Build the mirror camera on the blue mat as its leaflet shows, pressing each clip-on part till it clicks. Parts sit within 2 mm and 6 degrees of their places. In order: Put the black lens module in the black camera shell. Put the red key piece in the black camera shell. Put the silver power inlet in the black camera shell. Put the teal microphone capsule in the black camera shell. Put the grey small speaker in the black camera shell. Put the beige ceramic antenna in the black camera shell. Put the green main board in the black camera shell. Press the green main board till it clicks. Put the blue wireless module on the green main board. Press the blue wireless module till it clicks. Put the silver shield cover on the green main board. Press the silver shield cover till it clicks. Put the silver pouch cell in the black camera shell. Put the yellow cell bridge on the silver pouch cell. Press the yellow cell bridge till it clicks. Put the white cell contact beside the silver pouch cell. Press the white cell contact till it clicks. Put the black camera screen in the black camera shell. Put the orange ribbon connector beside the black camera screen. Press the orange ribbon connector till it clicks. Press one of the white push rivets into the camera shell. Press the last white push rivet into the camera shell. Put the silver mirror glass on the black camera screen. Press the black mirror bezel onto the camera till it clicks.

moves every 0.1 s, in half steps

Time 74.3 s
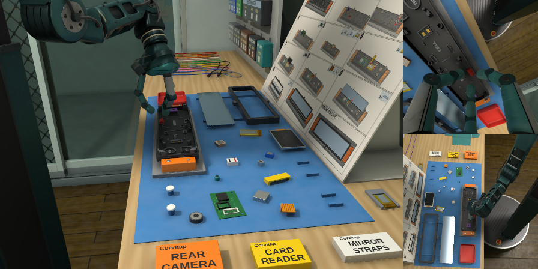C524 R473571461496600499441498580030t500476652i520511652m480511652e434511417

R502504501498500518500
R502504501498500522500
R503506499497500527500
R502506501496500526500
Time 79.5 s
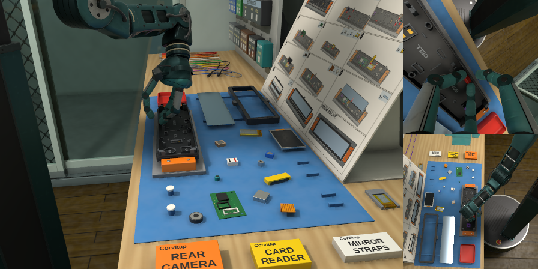C524 R472577462462593496444481581022t500481652i517510653m483510653e445506426

Rt500505497i493496496m508496496
Rt500504498i495497497m506497497
Rt500502500i498499500m504498499
hold
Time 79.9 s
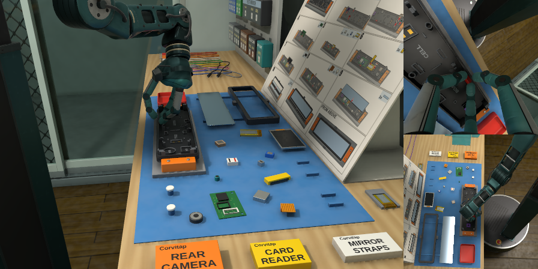C524 R472577462462593496444481581016t500483652i511506650m484509652e445506426

hold
Rt500502499m504498498
hold
R500498500
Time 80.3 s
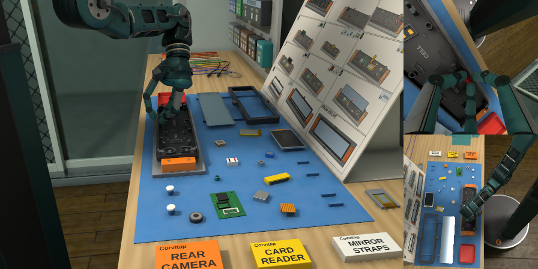C524 R472577461462593496444481581016t500483652i512507651m484509652e445506426

hold
R500496500
R500494500
R500494500t500503499i499499500m505497499
